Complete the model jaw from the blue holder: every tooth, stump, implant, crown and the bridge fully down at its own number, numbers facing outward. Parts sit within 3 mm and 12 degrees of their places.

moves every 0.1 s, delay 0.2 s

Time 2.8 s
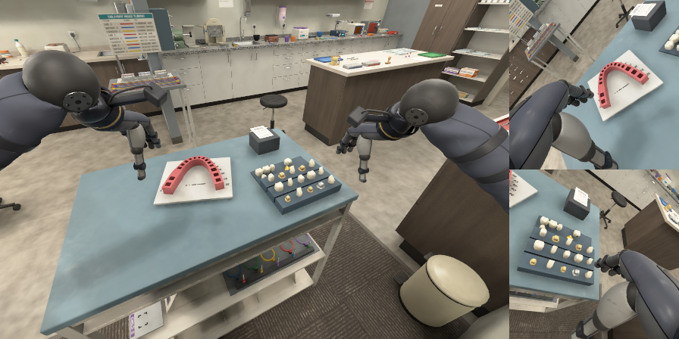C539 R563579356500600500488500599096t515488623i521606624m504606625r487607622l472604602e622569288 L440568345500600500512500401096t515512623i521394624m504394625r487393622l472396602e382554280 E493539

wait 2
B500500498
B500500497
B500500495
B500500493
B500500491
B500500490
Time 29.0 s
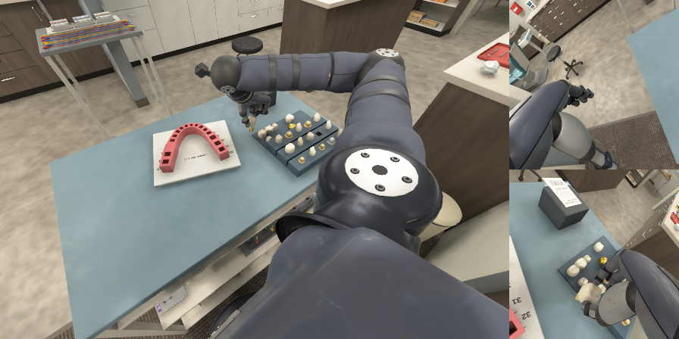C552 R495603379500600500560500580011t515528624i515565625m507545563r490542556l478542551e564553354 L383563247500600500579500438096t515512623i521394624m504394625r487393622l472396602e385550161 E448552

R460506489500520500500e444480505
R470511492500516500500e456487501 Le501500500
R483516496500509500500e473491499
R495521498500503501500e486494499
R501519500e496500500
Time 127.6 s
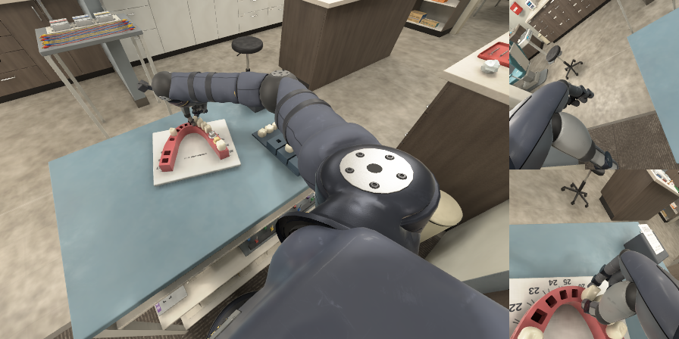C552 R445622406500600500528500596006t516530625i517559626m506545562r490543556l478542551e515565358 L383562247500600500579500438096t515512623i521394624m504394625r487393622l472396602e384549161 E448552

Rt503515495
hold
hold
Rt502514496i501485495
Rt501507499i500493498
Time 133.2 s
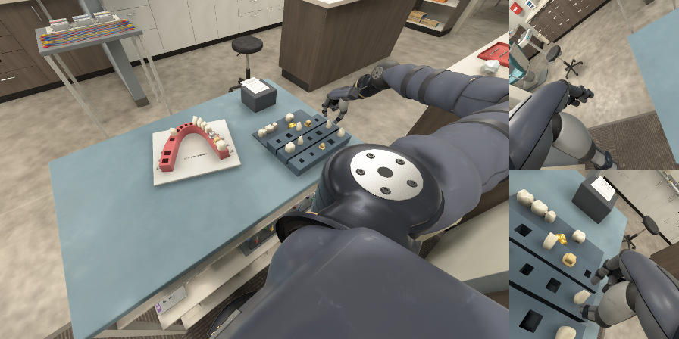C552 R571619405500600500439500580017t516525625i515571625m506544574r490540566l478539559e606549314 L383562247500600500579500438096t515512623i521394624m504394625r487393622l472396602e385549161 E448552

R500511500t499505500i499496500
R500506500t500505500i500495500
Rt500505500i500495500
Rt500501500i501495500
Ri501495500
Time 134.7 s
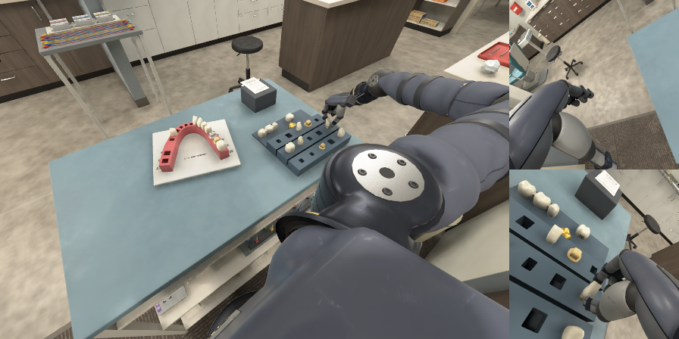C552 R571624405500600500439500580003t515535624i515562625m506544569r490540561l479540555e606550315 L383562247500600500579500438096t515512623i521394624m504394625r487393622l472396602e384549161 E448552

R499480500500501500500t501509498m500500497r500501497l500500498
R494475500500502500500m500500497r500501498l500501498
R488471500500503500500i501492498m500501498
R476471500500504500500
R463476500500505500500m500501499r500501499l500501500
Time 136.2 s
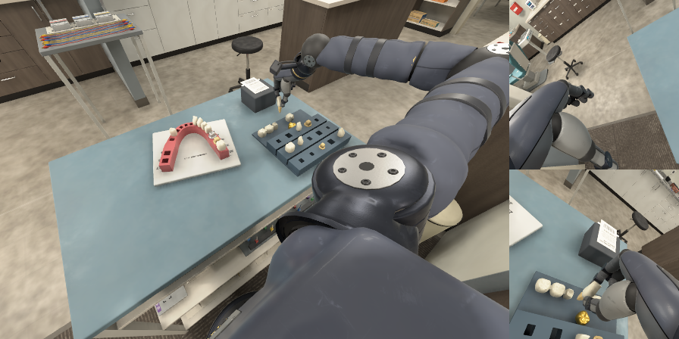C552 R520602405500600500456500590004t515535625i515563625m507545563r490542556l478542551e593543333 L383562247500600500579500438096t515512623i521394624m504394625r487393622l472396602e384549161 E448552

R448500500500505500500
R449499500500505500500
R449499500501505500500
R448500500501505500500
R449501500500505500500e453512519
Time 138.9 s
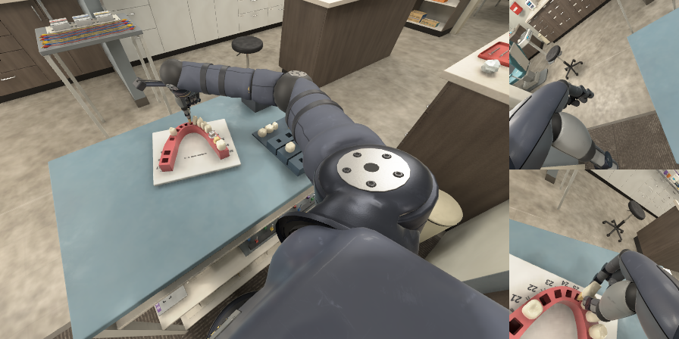C552 R440615405500600500482500598003t515535624i515562625m507545562r490543556l478542551e523566359 L383562247500600500579500438096t515512623i521394624m504394625r487393622l472396602e384549161 E448552

R500505500
R501505500
R501505500
R500505500
R500505499
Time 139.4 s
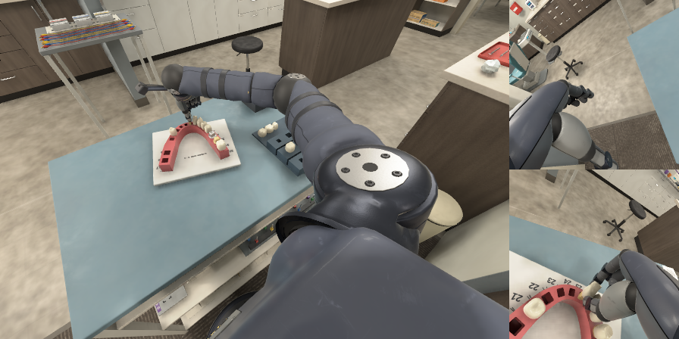C552 R440619405500600500482500598003t515535624i515562625m507545562r489543556l478542551e523568359 L383562247500600500579500438096t515512623i521394624m504394625r487393622l472396602e385549161 E448552

R500506499
R500506499
R500506499
R500504499
Re499496501
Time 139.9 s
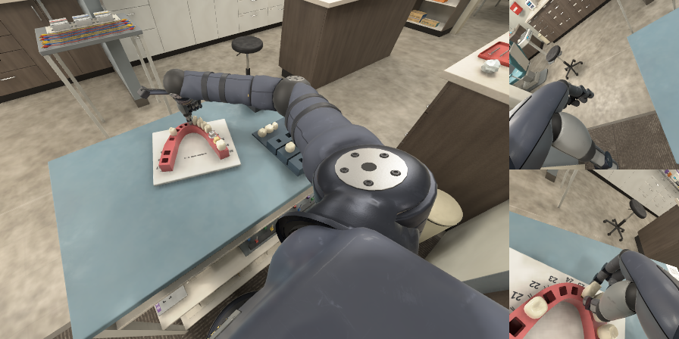C552 R440622405500600500482500598003t515535624i515562625m507545562r489543556l478542551e523569358 L383562247500600500579500438096t515512623i521394624m504394625r487393622l472396602e384549161 E448552

hold
hold
hold
Rt500507498i501493498
Rt500499500i500499500
Rt500498500i500501500
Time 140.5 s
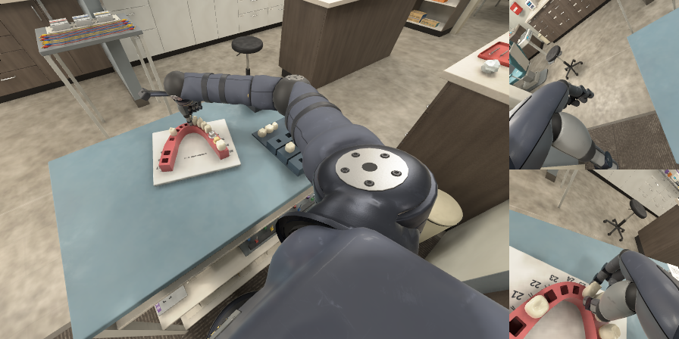C552 R440623405500600500482500598003t515535624i515562625m507545562r489543556l478542551e523568358 L383562247500600500579500438096t515512623i521394624m504394625r487393622l472396602e384549161 E448552

Rt500497500i500503500
Rt500497500i500504500
Rt500490500i500508500m500500502r500499502l500499501
Rt500489500i500508500m500499506r500500504l500500503
Rt500491500r500499504l500499504
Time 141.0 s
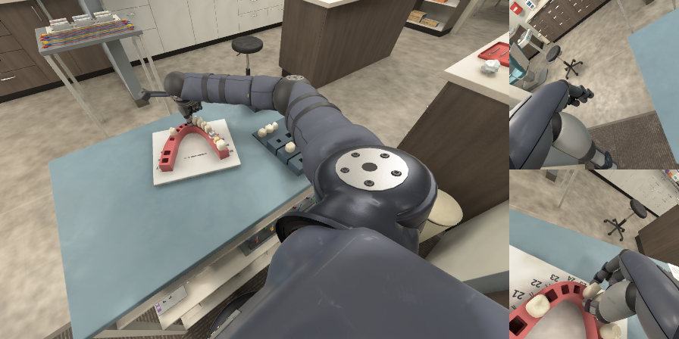C552 R440623405500600500482500598008t515532624i515565625m507545562r489543556l478542551e523568358 L383562247500600500579500438096t515512623i521394624m504394625r487393622l472396602e385549161 E448552

Rm500500506
Rm500500506r501497504l501498504
R500497500r501498504
R500492500m499499504r500499504l501499503
R501487500r500500502
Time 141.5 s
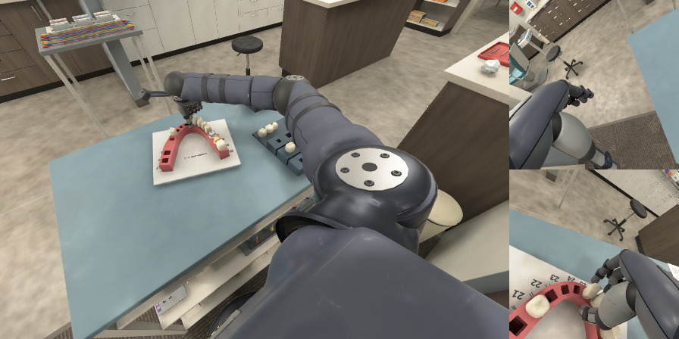C552 R440623405500600500482500598023t515521624i515573625m507544571r490541561l478540556e523568358 L383562247500600500579500438096t515512623i521394624m504394625r487393622l472396602e385549161 E448552

R501484500r500500502l500500502
R505481499500499500500
R513478497500497500500
R524479494500496500500
R537485492500495500500
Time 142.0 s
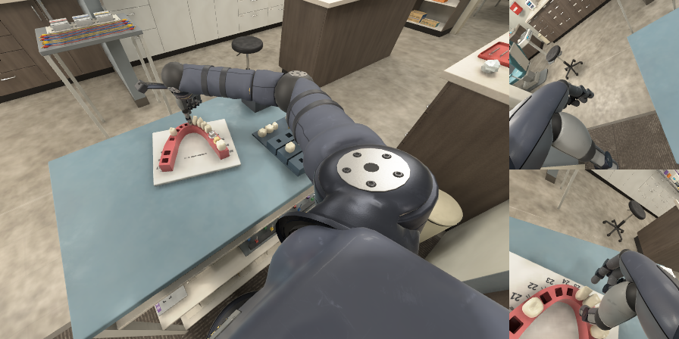C552 R441616405500600500481500598023t515521624i515573625m506543574r490540566l478539560e525566359 L383562247500600500579500438096t515512623i521394624m504394625r487393622l472396602e385549161 E448552

R546492490500494500500
R551496488499493500500
R552499488499493499500
R552500488500494500500
R552501488499493500500
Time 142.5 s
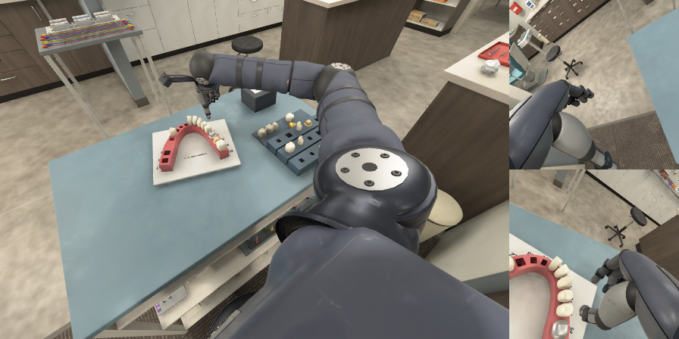C552 R462609400500600500471500596023t515521624i515573625m506543574r490540566l478539560e549561358 L383562247500600500579500438096t515512623i521394624m504394625r487393622l472396602e384549161 E448552

R552500488499493500500
R552499488499494500500
R552500488499494500500
R552500488500493500500
R552500488500493500500e538477462
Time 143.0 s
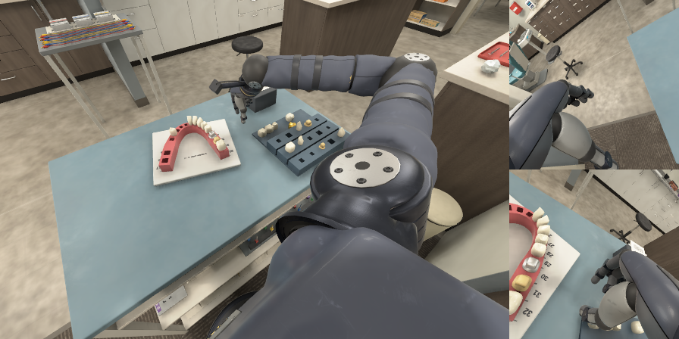C552 R491608394500600500460500592023t515521624i515573625m506543574r490540566l478539560e578551346 L383562247500600500579500438096t515512623i521394624m504394625r487393622l472396602e384549161 E448552

R552500488499493500500
R551500488499493500500
R550501488500494500500
R548504489500494500500
R541508491500495500500e512486472
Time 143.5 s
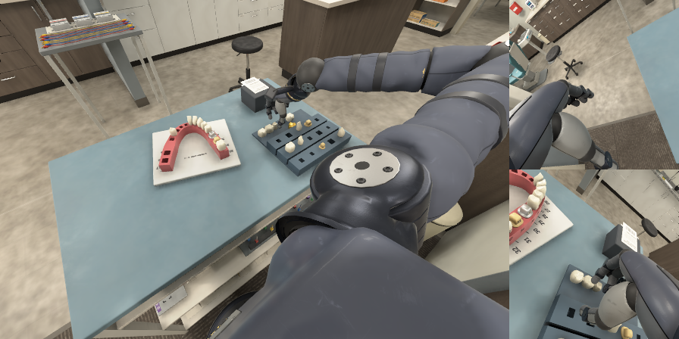C552 R520609387500600500448500585023t515521624i515573625m506543574r490540566l478539560e598537325 L383562247500600500579500438096t515512623i521394624m504394625r487393622l472396602e384549161 E448552

R531513493500496499500e508495482
R520516496499497499500e503499493
R510515498499498500500
R504510499
hold
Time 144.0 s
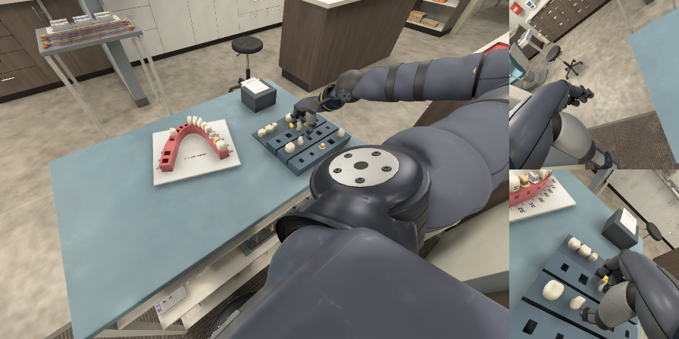C552 R540614382500600500440500580023t515521624i515573625m506543574r490540566l478539560e604531312 L383562247500600500579500438096t515512623i521394624m504394625r487393622l472396602e384549161 E448552

hold
hold
R499505500t500505500i499496500
R499511500500499500500
R500514500t500505500i500496500
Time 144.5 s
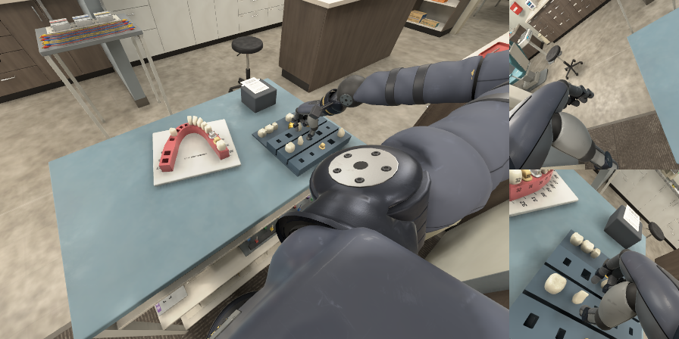C552 R541617382500600500440500580023t515521624i515573625m506543574r490540566l478539560e604531312 L383562247500600500579500438096t515512623i521394624m504394625r487393622l472396602e384549161 E448552

R500515500500500500500t500505500i500495500
R500514500t500504500i500495500
R500511500t500504500i500495500
R500506500t500504500i500495500
Rt500504500i500495500
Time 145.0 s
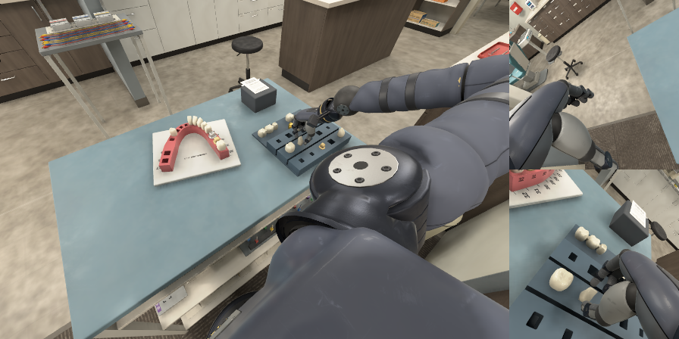C552 R541624382500600500439500580012t515528624i515568625m506543574r490540566l478539560e603533315 L383562247500600500579500438096t515512623i521394624m504394625r487393622l472396602e384549161 E448552

Rt500504500i500495500
Rt500499500i501494500
Rt500499500i500496500
Rt501505498i501496498m500500499l501500499
Rt501512497i501494497m500500497r500500498l501500497
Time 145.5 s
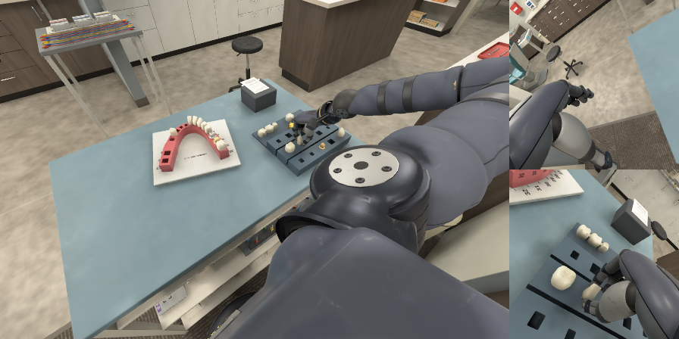C552 R541625382500600500439500580006t515531625i515562626m506543574r490540566l478539560e603534316 L383562247500600500579500438096t515512623i521394624m504394625r487393622l472396602e384549161 E448552

Rt501515496i501491497r500500497
Rt501513497m500500497
R500495500t501510497m500500497r500500497l501500497
R500490500m500500497r500500497
R500486500m500500497
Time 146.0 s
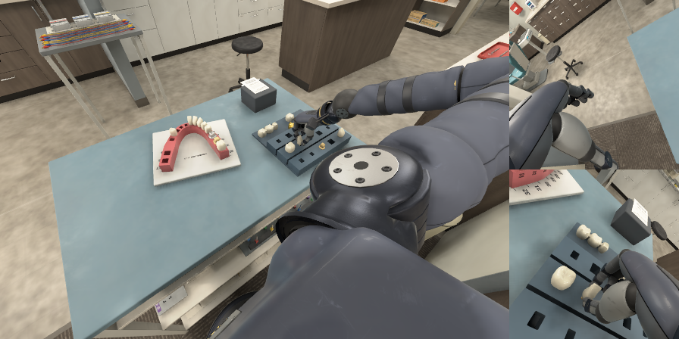C552 R541625382500600500439500580004t515533624i515561626m506544572r490540563l479539557e603534316 L383562247500600500579500438096t515512623i521394624m504394625r487393622l472396602e384549161 E448552

R500484500t501509498i502491497m500500497r500500497l500500498
R500482500m500500497l500500498
R498480500m500500497r500500497l500500498
R494475501500501500500i501492497m500500497r499501498l500501498
R489471502500502500500t501509497m500500497e501499496
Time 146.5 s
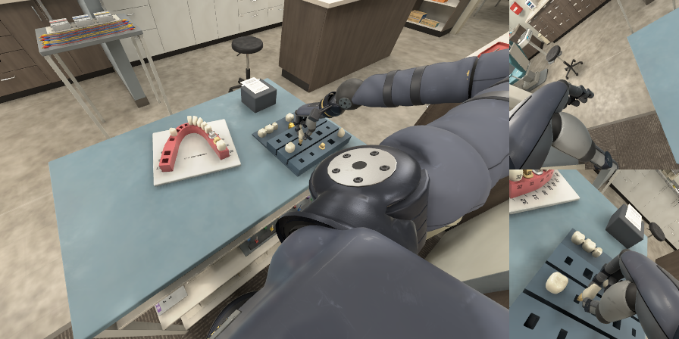C552 R541618382500600500440500580005t515532624i516560626m506544567r491540559l479539554e604530313 L383562247500600500579500438096t515512623i521394624m504394625r487393622l472396602e384549161 E448552

R476472505500502500500e498505507
R463476508500502500500m500501498r500501499l500501499
R455486510500502500500
R451495511500502500500
R450498511500503500500r500502499l500501500
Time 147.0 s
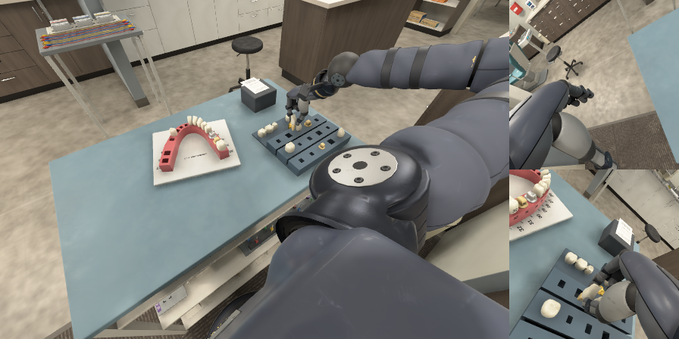C552 R530603384500600500442500581005t515533624i516561625m506544563r490540557l479540552e603531316 L383562247500600500579500438096t515512623i521394624m504394625r487393622l472396602e384549162 E448552

R450499511500503500500
R450500510500502500500
R449500510500502500500
R449500511501502500500
R449500511501502500500
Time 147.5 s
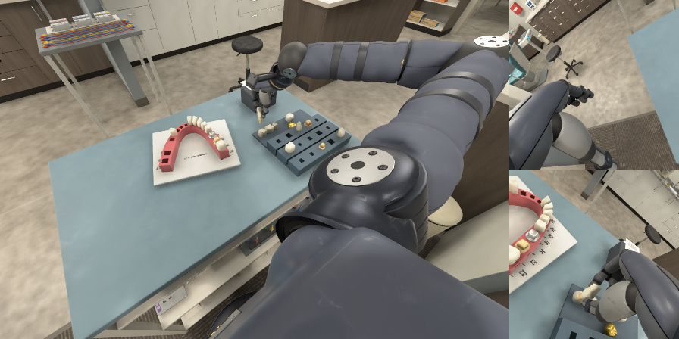C552 R502602390500600499446501584005t515533624i516561625m506545562r490543556l478542551e589543337 L383562247500600500579500438096t515512623i521394624m504394625r487393622l472396602e384549161 E448552

R450500510500503500500
R450500510500503500500
R450499510501502500500e452519519
R450500510501502500500e449514516
R449500510501502500500
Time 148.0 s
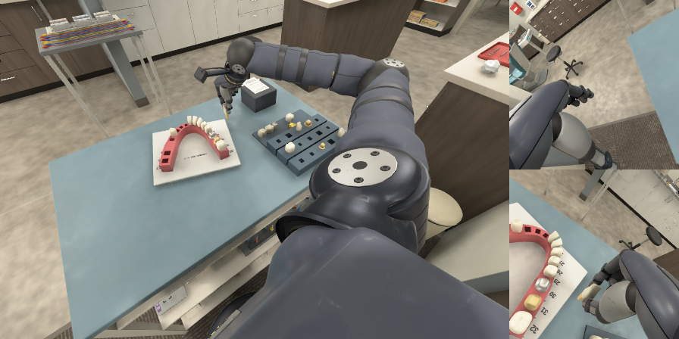C552 R474602396500600499450501587005t515533624i516561625m506545562r490543556l478542551e564558354 L383562247500600500579500438096t515512623i521394624m504394625r487393622l472396602e384549161 E448552

R450501510501502500500
R452502510501502501500
R457505509501502501500
R466510507501502500500
R477515505
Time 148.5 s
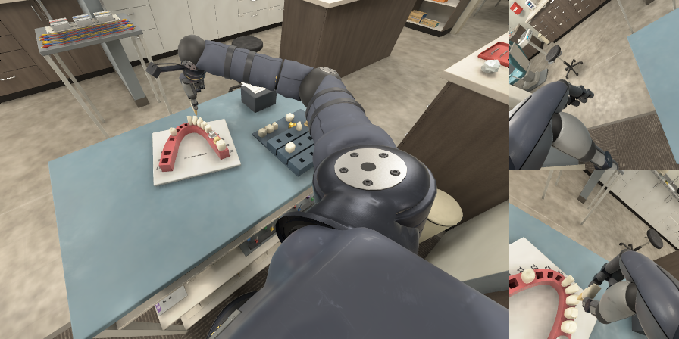C552 R446602402500600499453501588005t515533624i516561625m506545562r490543556l478542551e536565359 L383562247500600500579500438096t515512623i521394624m504394625r487393622l472396602e385549161 E448552

R489519503
R498520501
R501518500
R501513500500501501500e502501500
R500507500e501499500
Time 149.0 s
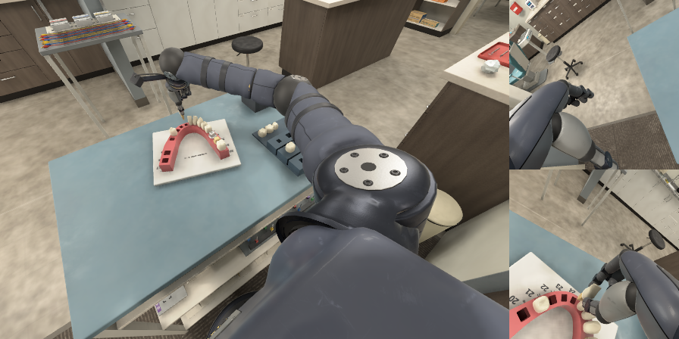C552 R435611404501600500455501589005t515533624i516561625m506545562r490543556l478542551e523569358 L383562247500600500579500438096t515512623i521394624m504394625r487393622l472396602e385549161 E448552

hold
hold
hold
R501500500t502510497i501491497
R501501500t503514496i502487496
R502502500
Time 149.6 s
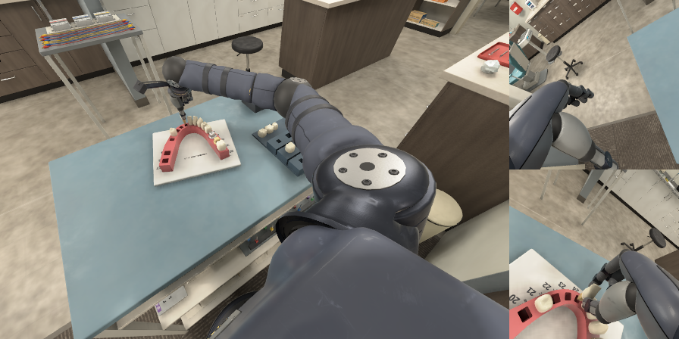C552 R435614404500600500456500590005t515533624i516561625m506545562r490543556l478542551e524570358 L383562247500600500579500438096t515512623i521394624m504394625r487393622l472396602e385549161 E448552

R501504500t502514496
R501505500
R500505500i502486495
R500504500t501513496
R500505500
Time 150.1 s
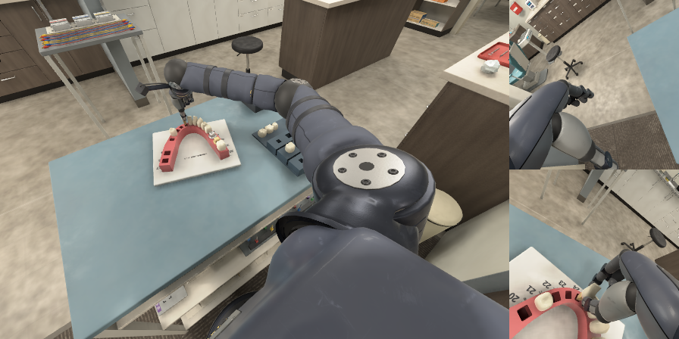C552 R436616404500600500456500590004t516533624i516561625m506545562r490543556l478542551e524570358 L383562247500600500579500438096t515512623i521394624m504394625r487393622l472396602e385549161 E448552

R500505500
R500505500
R500505500
R500505500
R500505499
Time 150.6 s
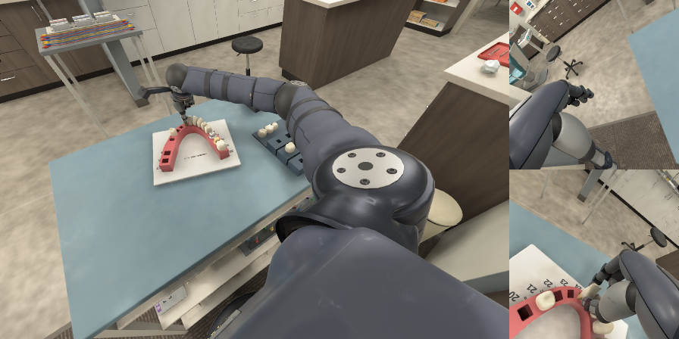C552 R436619404500600500456500590004t516533624i516561625m506545562r490543556l478542551e524571358 L383562247500600500579500438096t515512623i521394624m504394625r487393622l472396602e385549161 E448552

R500505499
R500505500
R500505500
R500504500
hold
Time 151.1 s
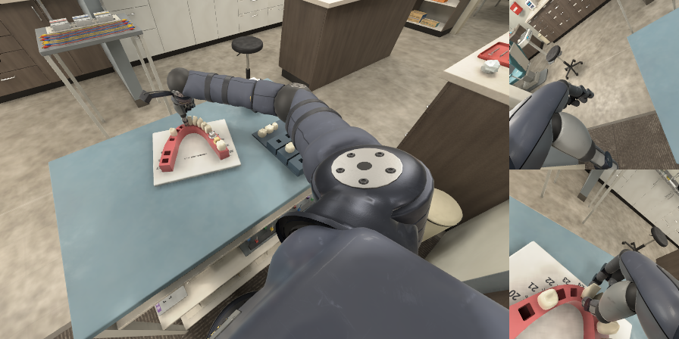C552 R436622404500600500456500590004t516533624i516561625m506545562r490543556l478542551e524573357 L383562247500600500579500438096t515512623i521394624m504394625r487393622l472396602e385549161 E448552

hold
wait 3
Rt500507498i500493498
R500501500t500499500i500499500
Rt500498500i500502500
Rt500498500i500503500
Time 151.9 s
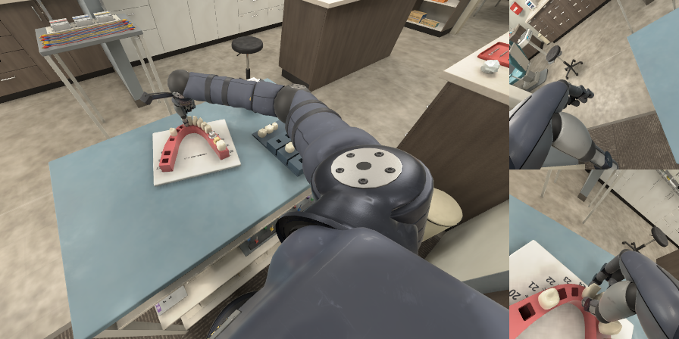C552 R435623404500600500456500590005t516533624i516560625m506545562r490543556l478542551e524573357 L383562247500600500579500438096t515512623i521394624m504394625r487393622l472396602e385549161 E448552

Rt500497500i500504500
Rt500492500i500508500m500500502r500499502l500499501
Rt500490500i500510500m500497504r500497503l500500503
Rt499492500i499508500m500499508r500498506l500499503
Rm500498508r500499504l501498506
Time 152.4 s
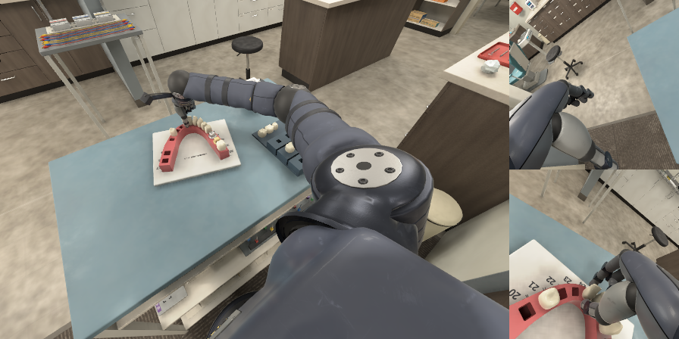C552 R436623404500600500456500590012t516528624i516566625m506545563r490542556l478542551e524573357 L383562247500600500579500438096t515512623i521394624m504394625r487393622l472396602e385549161 E448552

Rm500500506r500500503
Rm500501504r500500502l500500503
Rm500501502r500500502l500500502
R500497500m500501502r500500502
R500493500r500500502
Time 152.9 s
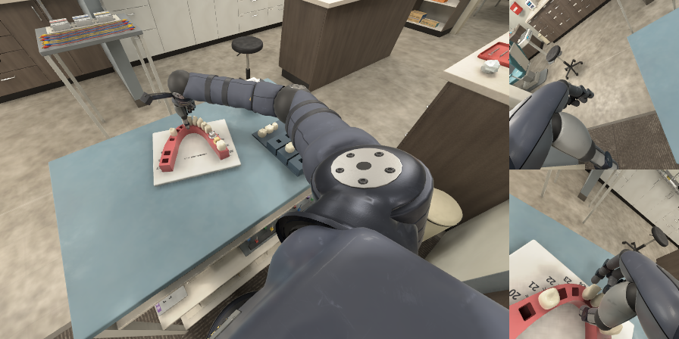C552 R436623404500600500456500590023t515520624i515574625m506543572r490540562l479540558e524573357 L383562247500600500579500438096t515512623i521394624m504394625r487393622l472396602e385549161 E448552

R501488500r500500502
R501484500
R504482499500499500500
R510480499
R521480500500499500500
